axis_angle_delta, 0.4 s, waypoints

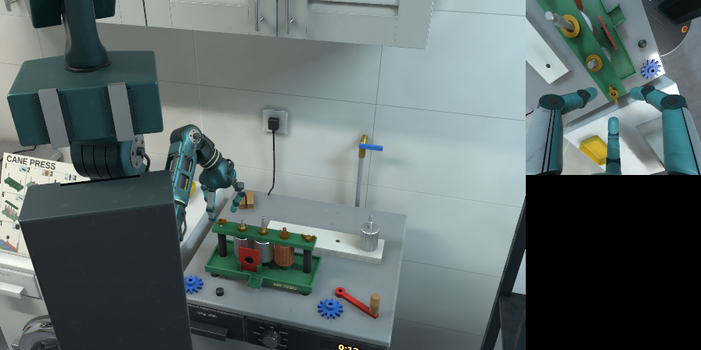R 432 -218 1044, 0 0 -100, -2 100 0, 56, tips 0 -36 152, 32 18 152, -32 18 152. Base. Camera -782 -109 1929, 83 -16 -54, -20 -98 -2

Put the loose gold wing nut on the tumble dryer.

position: 0.0 0.0 -3.3; rotation: 0.01 0.00 -1.00 10.9; gripper: 2.6; thumb: 0.0 1.8 0.0; index: -1.3 -0.8 0.0; middle: 1.5 -0.9 0.0
base: 0.0 0.0 0.0
